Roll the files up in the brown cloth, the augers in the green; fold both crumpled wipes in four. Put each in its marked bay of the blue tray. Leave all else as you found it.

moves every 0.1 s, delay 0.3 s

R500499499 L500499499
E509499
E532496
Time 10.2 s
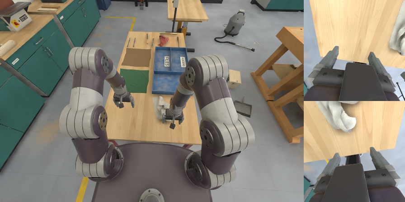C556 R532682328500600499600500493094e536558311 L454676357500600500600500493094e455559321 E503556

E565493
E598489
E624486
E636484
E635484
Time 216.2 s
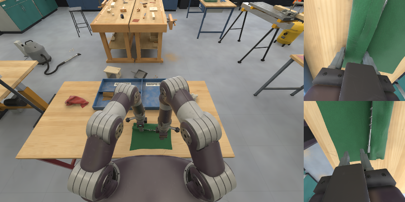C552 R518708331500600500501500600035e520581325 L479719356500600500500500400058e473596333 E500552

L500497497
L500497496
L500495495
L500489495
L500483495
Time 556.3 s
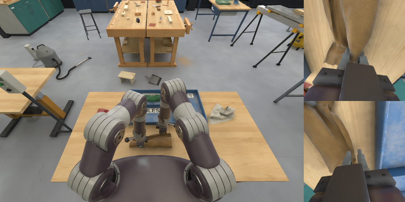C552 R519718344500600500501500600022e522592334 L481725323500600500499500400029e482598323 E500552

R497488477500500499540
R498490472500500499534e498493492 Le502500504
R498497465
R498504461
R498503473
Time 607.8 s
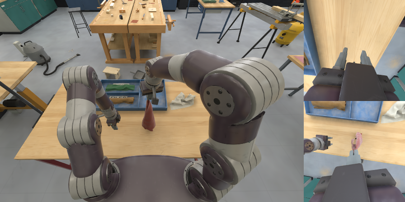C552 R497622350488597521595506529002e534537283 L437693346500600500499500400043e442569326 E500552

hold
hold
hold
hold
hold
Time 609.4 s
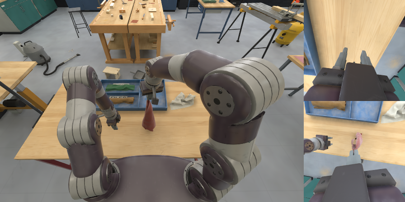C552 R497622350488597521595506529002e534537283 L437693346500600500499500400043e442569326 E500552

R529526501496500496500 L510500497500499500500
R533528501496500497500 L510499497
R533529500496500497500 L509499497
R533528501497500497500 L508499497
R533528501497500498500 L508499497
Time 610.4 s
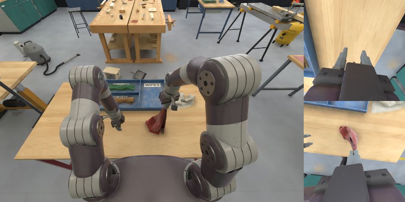C552 R521645351495600508596502529002e538543297 L444693344500600500500500400043e447568326 E500552

R532527501498500498500 L508499497
R532527501498500498500 L508499497
R532528501498500498500 L508499497
R532528501 L507500497
R532528502 L507500498
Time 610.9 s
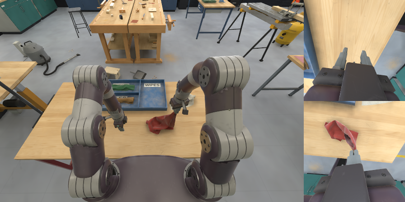C552 R540662352498600502596501529002e543550309 L449693343500600500500500400043e450568326 E500552

R532528501 L508499498
R531528502 L508499498
R531528501 L508499498
R531528502 L508499498
R531528502 L507499498
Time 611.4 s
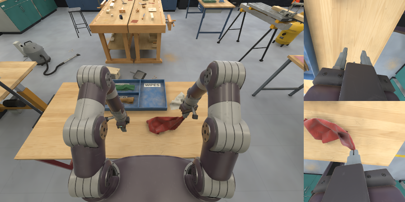C552 R557678353499600499596501529002e553561319 L453693342500600500500500400043e453568325 E500552

R531528502 L507499498
R531528502 L508499498
R530527501 L507499498
R525521501 L505500499
R518515501 L504500499
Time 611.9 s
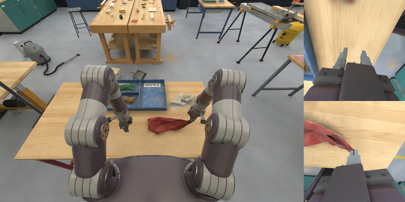C552 R573694354499600499596501529002e565574325 L457693341500600500500500400043e456568325 E500552

R509507500
R502501500
L499499499
hold
hold
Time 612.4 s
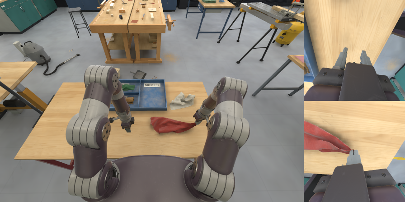C552 R585705355499600500596501529002e574584327 L460693341500600500500500400043e458568325 E500552

hold
R499499499
R498499499
L498500499
hold
L499499500
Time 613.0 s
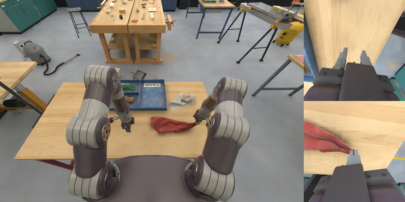C552 R585705355500600500596500529002e574584328 L460693341500600500500500400043e459568325 E500552

hold
L500499499
L505501499500500500497
L513503501
L524505504500500500497
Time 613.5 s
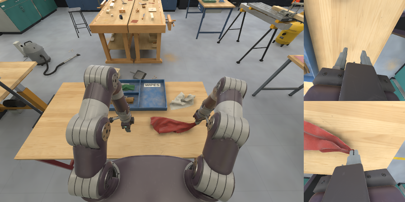C552 R585705355500600500596500529002e574584328 L460693342500600500500500400043e458568325 E500552

L534507506
L540509507500500500497
L542510506
L543509507500500499497
L543509507
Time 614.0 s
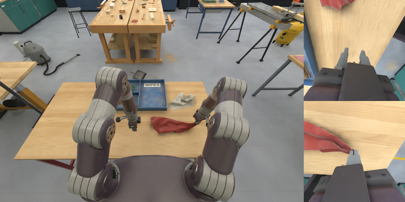C552 R585705355500600500596500529002e574584328 L472696344499600500500500400034e466571326 E500552

L542510507
L542510507
L538508506
L529506504
L518503503
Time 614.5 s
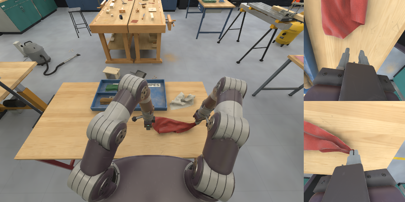C552 R584705355500600500596500529002e573584328 L492701348499600500500500400031e483579325 E500552

hold
hold
hold
hold
L505504500500499500497
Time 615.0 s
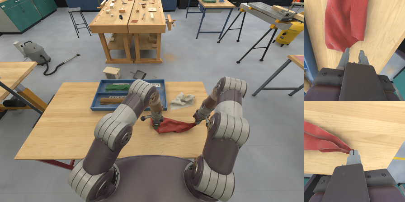C552 R584705355500600500596500529002e573584328 L506704350500600500500500400031e490584324 E500552

L511510502500497500500
L516517504500494500497
L519521505500492500500
L517520504501493499500
L512516502501494499500
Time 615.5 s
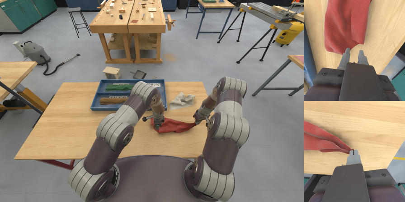C552 R584705355500600500596500529002e573584328 L509708351500600499503499400025e492587324 E500552

L507512501501495499500
L503508500500497500500
L501503500
hold
hold
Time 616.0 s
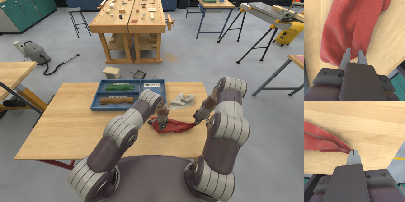C552 R584705355500600500596500529002e573584328 L516717353500600500514500401025e497598325 E500552

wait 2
L499501499501500500497
L500504500
L500506501500500499497
L500506501
L499506500
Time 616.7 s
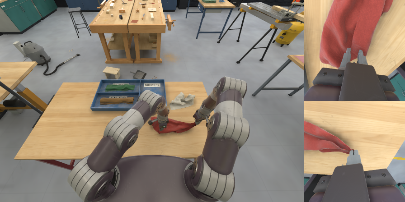C552 R584705355500600500596500529002e573584328 L516718353500600500515500401022e497600325 E500552

L499505499
L499503499
L499502499
hold
hold
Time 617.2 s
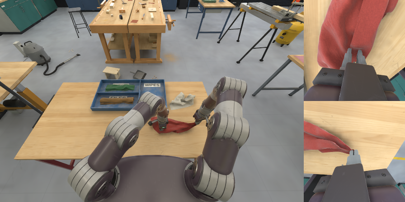C552 R584705355500600500596500529002e573584328 L517722354500600500515500401019e497603325 E500552

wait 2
L499501500
L499501501
L499501503
L499501504
R499499500 L498501504
L498501504
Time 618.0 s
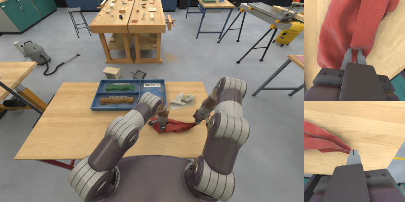C552 R584705355500600500596500529002e573584328 L517722354500600500515500401019e497604326 E500552

L498501504
L498501504
L498501504
hold
hold
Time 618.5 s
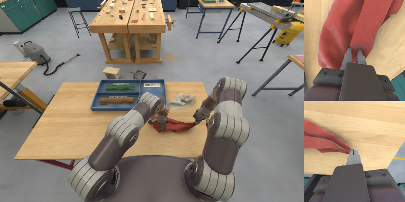C552 R584705355500600500596500529002e573584328 L516722356500600500515500401019e496605326 E500552

hold
hold
hold
L498501500497500500505
L498502501493500499500
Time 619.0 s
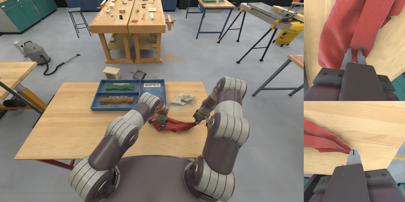C552 R584705355500600500596500529002e573584328 L516722358500600500515500401019e496605327 E500552

L499502501491500498500
L499502500491500498500
L499502500494500499500
hold
hold
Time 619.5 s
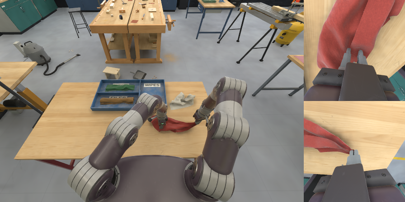C552 R584705355500600500596500529002e573584328 L516722359502599490515490402024e494608329 E500552

hold
hold
L499503498500500500497
hold
L498503498499500500497
hold
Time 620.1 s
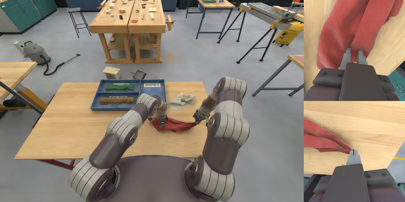C552 R584705355500600500596500529002e573584328 L516722359502599487515487402024e493610330 E500552

L499503497499500500497
hold
L498502497499500500497
hold
L498502497500500500497
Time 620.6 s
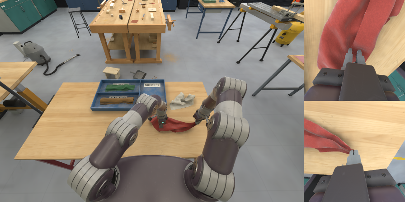C552 R584705355500600500596500529002e573584328 L516722359502599487515487402015e493610329 E500552

hold
L498502497499500500497
hold
L499502498499499500497
hold
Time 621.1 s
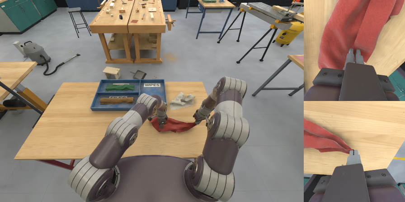C552 R584705355500600500596500529002e573584328 L516722359502599487515487402002e493610329 E500552

L499501498500500500500
hold
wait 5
L498500498501500500524
L498498498503500501500
L499496498505500501500
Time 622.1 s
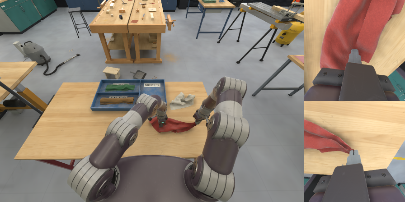C552 R584705355500600500596500529002e573584328 L516722359502599487515486402000e493610329 E500552

L499495498506500501500
L499493497506500501500
L499493496505500501500
L500494497504500501500
L500496497503500500500
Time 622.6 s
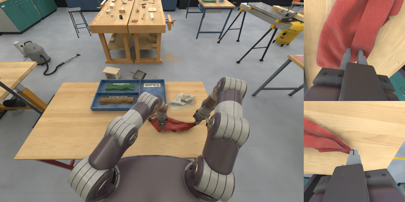C552 R584705355500600500596500529002e573584328 L516721358501600494515494401024e494606328 E500552

L500498498502500500500
hold
L499499499
hold
hold
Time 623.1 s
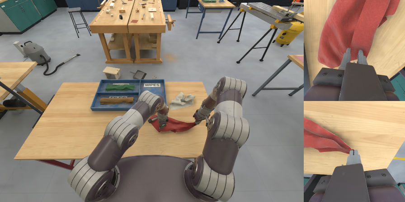C552 R584705355500600500596500529002e573584328 L517719357500600500515500401024e496602326 E500552

hold
L499500501
L499501502
L498502503
L498503504
L499504503
L499504500
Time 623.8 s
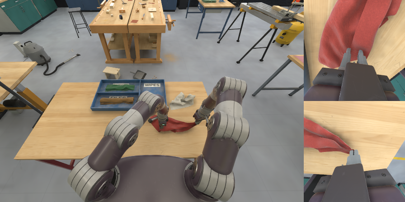C552 R584705355500600500596500529002e573584328 L516719358500600500515500401024e496603326 E500552

L499504499
L499504499
L499503499
L499502499
hold
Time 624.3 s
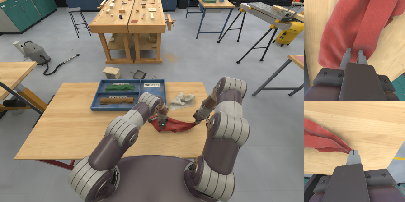C552 R584705355500600500596500529002e573584328 L516722359500600500515500401024e496606327 E500552

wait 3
L499502499500500500497
hold
hold
L499501499501500500497
hold
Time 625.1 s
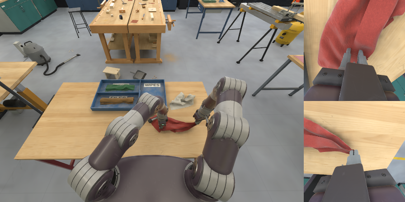C552 R584705355500600500596500529002e573584328 L516722359500600500516500401023e496607327 E500552

L499502499500500500497
hold
L499501499501500500497
hold
L499501499500500500497
